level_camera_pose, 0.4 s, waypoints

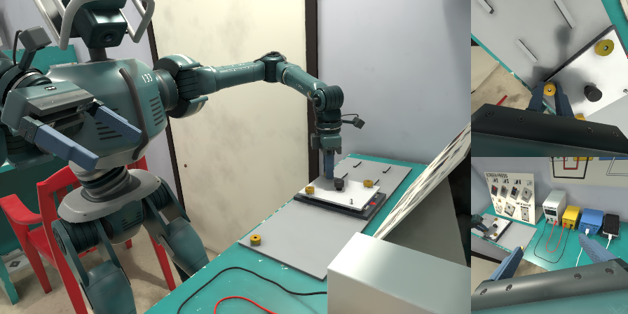R -184 122 421, 79 59 -15, -16 -4 -99, 110. L 224 382 827, 0 100 0, -9 0 -100, 21. Base. Camera 1234, -4 35 94, 99 10 0
R454531355579559485484496401110 L556595457500600500491500400021 B500500500

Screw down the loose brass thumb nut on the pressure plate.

L556595457500600500447500415009
